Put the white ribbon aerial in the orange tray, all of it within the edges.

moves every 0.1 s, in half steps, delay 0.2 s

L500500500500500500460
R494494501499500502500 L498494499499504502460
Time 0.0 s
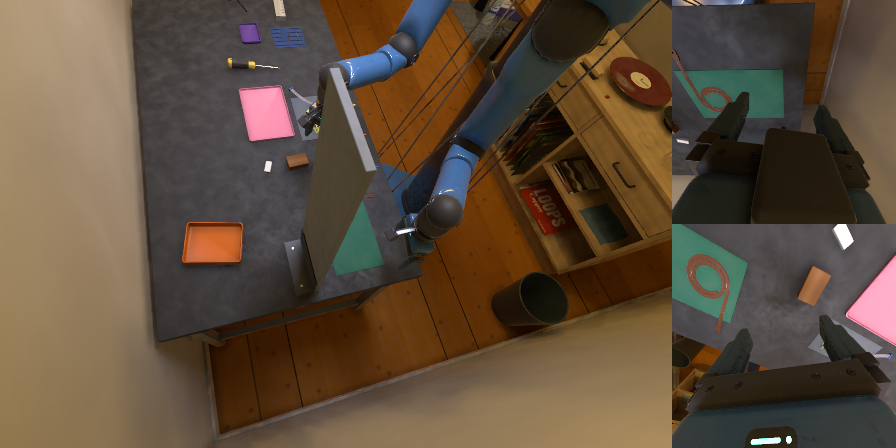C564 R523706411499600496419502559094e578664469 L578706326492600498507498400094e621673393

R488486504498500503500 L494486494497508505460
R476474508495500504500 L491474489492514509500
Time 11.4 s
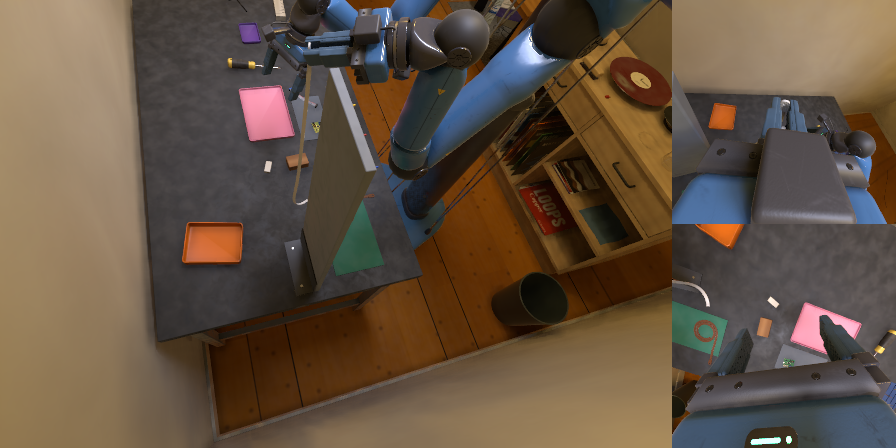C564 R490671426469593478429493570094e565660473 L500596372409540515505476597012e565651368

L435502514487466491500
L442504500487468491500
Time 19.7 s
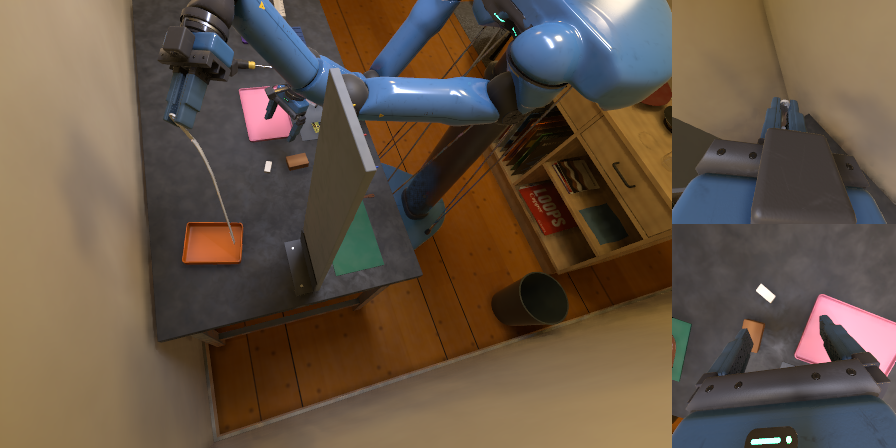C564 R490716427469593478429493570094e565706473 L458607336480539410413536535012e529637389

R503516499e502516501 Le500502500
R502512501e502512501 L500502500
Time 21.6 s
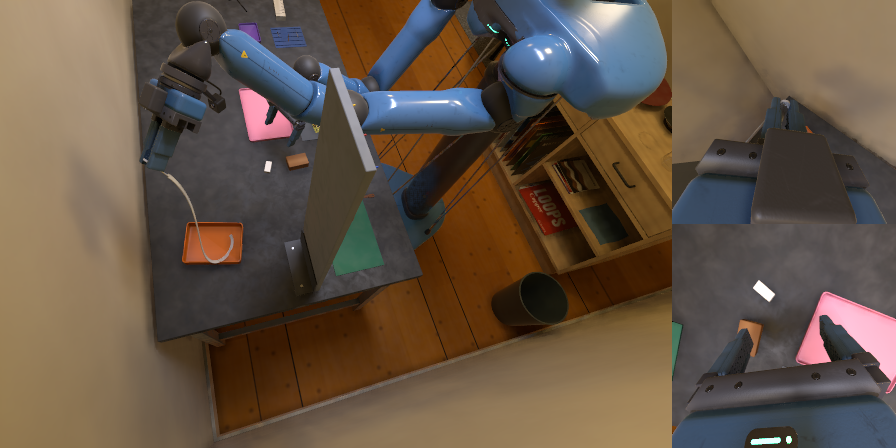C564 R490721426469593478429493570094e565710473 L442631330464560429432535564012e530640379

L504550508507520483500
L505550511508520481500
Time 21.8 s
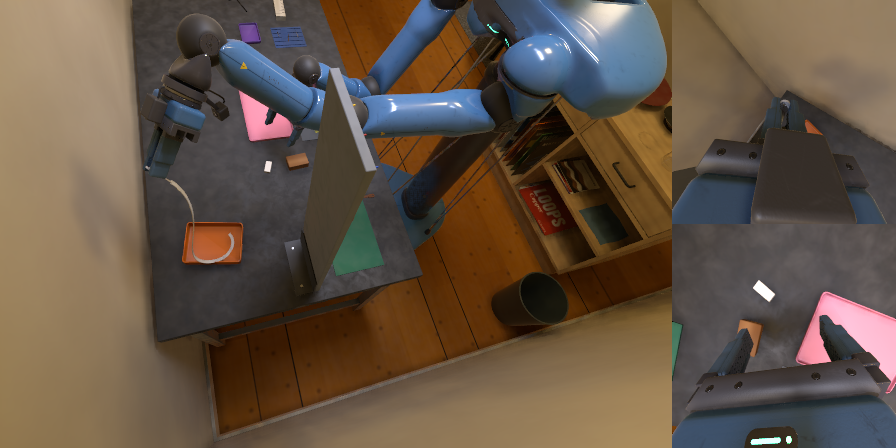C564 R490721426469593478429493570094e565710473 L442637331463564433439538570012e530643378

L508552513506518480500
L510554514505518482500
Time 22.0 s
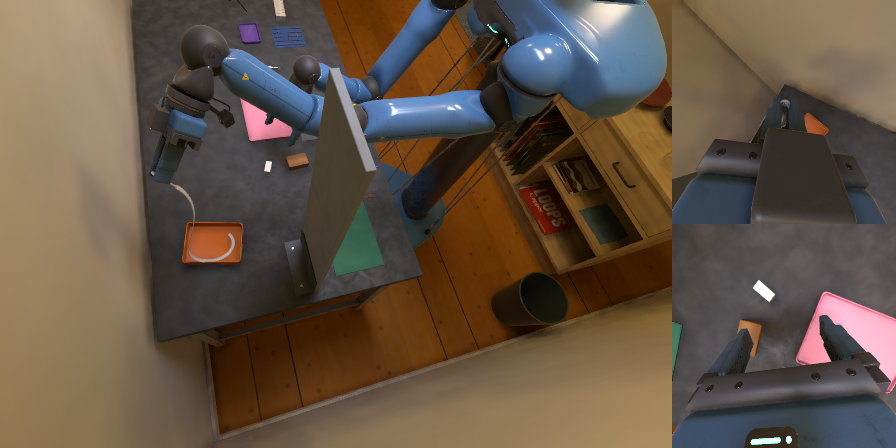C564 R490721426469593478429493570094e565710473 L442643332463569438447540575012e531646377

L512554515505520482500
L512554515503520481500
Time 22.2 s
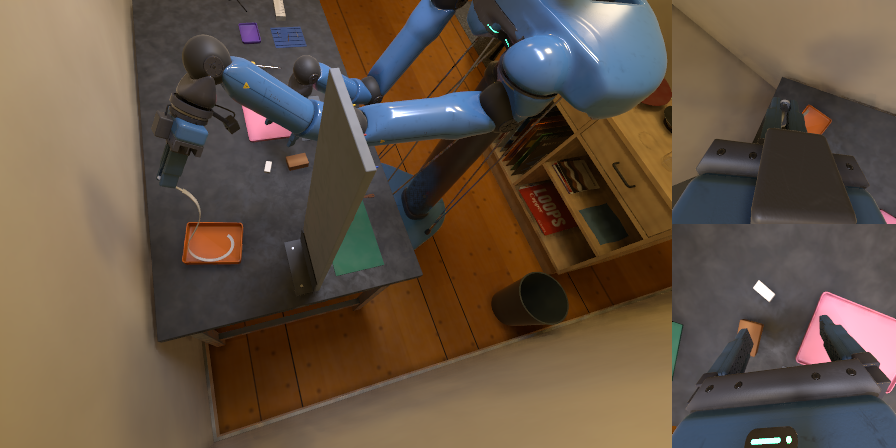C564 R490721426469593478429493570094e565710473 L443649333463572441456542579012e531650377

L514556514502520482500
L514556514502520482500
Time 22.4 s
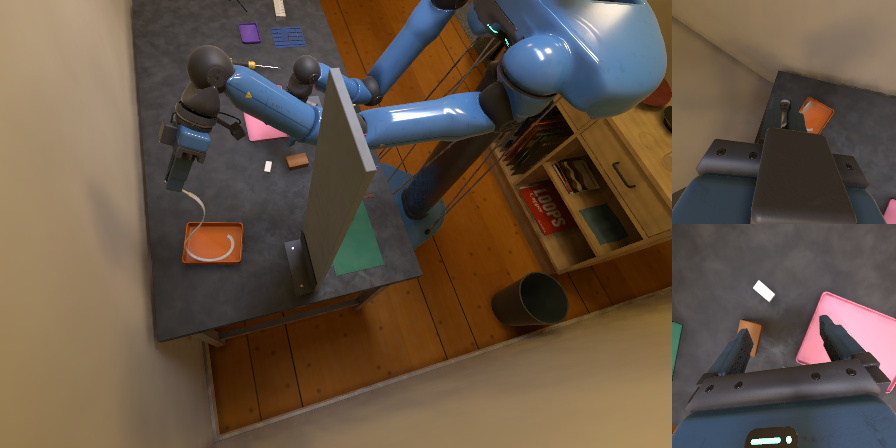C564 R490721426469593478429493570094e565710473 L444655335464576445465544583012e532653377

L514556514502520482500
L514556514502520482500
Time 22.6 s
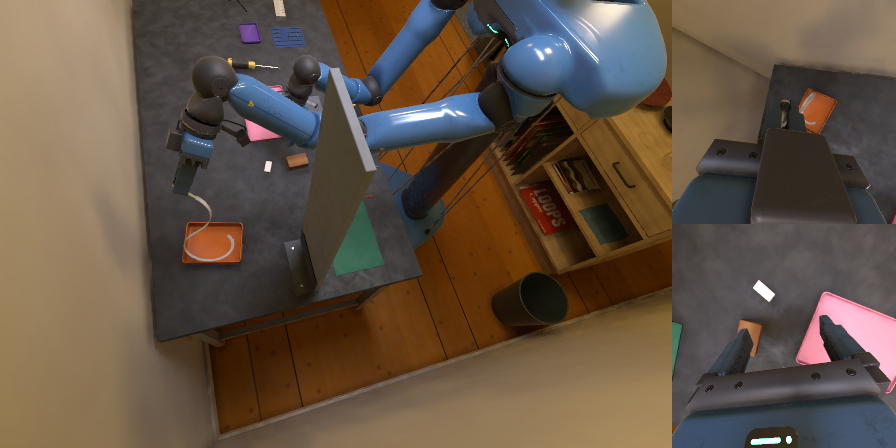C564 R490721426469593478429493570094e565710473 L446661336465578448475545586012e533658377

L514558512502522482500
L512556508501522484500
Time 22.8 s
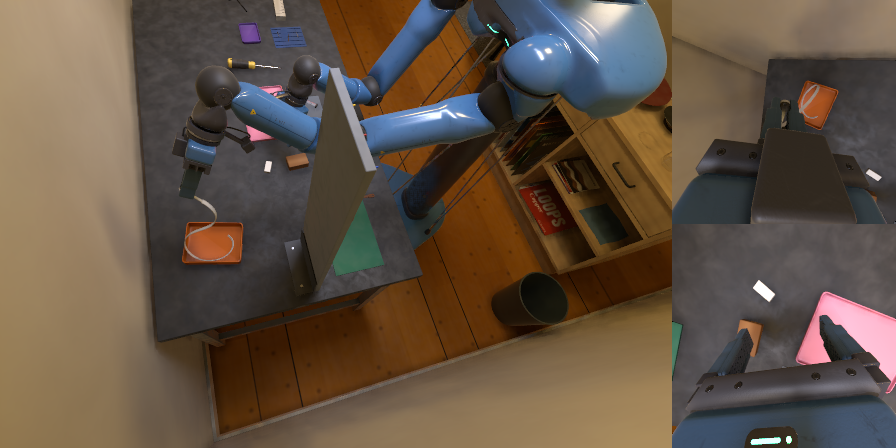C564 R490721426469593478429493570094e565710473 L448668338467581452485546587012e535662377

L510556507500524486500
L510556507499524487500
